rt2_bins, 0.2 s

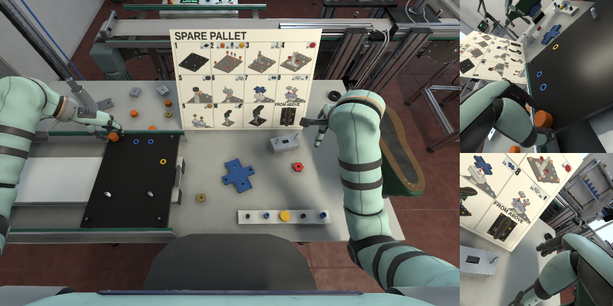R 457 -250 121, 0 0 -100, 94 -34 0, 81, tips 13 -10 103, 18 89 104, 3 90 105. L 461 350 84, 0 0 -100, -27 96 0, 23, tips 13 -15 104, 13 -64 105, 6 -37 62. Base. Head 0 54. Camera 120 1 587, 49 0 -87, 0 -100 0

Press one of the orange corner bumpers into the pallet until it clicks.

0 128 128 128 128 128 128 0 128 128 128 128 128 128 128 128 128 128 128 136 128 128 128 182 128 128 128 128 128 128 128 128 128 128 128 128 128 128
